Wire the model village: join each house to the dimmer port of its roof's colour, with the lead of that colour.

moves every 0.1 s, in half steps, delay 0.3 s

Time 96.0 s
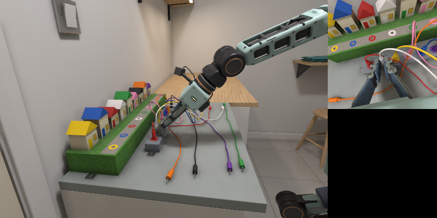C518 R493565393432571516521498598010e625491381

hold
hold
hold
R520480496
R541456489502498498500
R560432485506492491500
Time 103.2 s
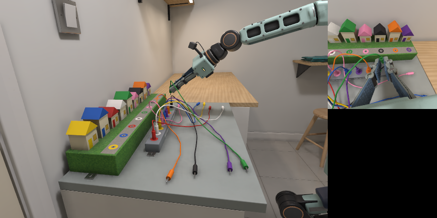C518 R506547452428563528518479596010e632488394

R500536498489500498500
R502522500496500499500
hold
hold
hold
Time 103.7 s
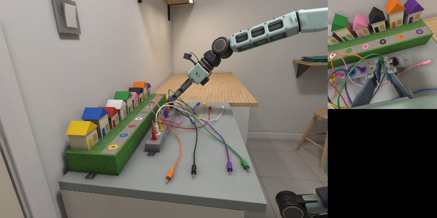C518 R505559452431571515521500598010e628491399

R498504502
R498510502498500500500
R498514500
R500518500e493502497
R500524500
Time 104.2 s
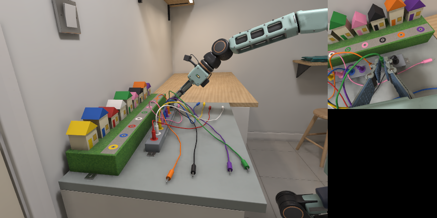C518 R505560452431571514521501598010e627491400

R500534500
R500536500
R502542500
R502540500
hold
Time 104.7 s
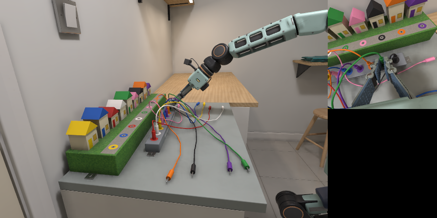C518 R505563452429569514521501598010e627491400

R500520500
R500510500
R500502500
R498496500
hold
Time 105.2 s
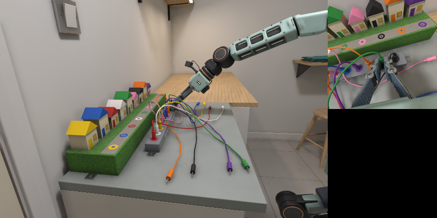C518 R505565452429569514521501598010e627492400

R500496500
hold
hold
R500496500500500500510
hold
hold
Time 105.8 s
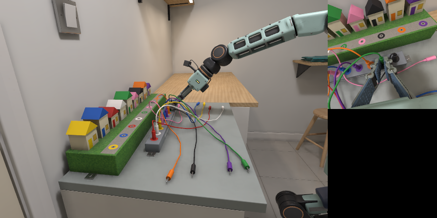C518 R505564452431571514521501598010e626492400

R500502500
hold
hold
R518482496
R539460492498502500500
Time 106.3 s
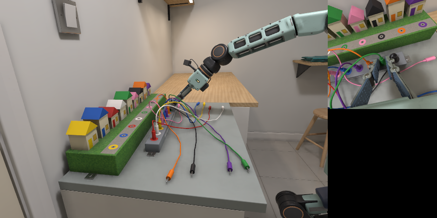C518 R505564452431571514521501598020e626492399

R561434489491508494500
R568428484483514485500
R565434470471524479500
R554456456464530473500
R544480436461532469500
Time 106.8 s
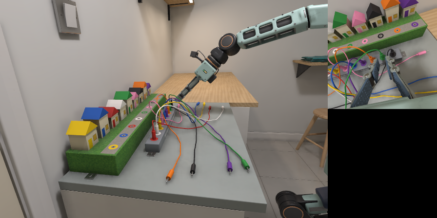C518 R516551450435575512526507596020e636488395

R538496418461534469500
R534504409461534471500
R531508406459532472500
R533508403459532470500
R532508401459532470500
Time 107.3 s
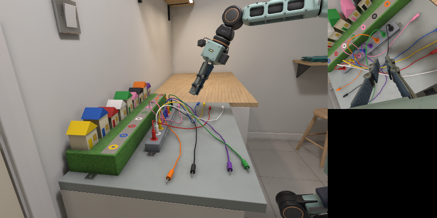C518 R528545431458591499558527577020e636487392

R531508404459532472500
R533506403459532470500
R532506401459532470500
R532508401459532470500
R530510408459532472500
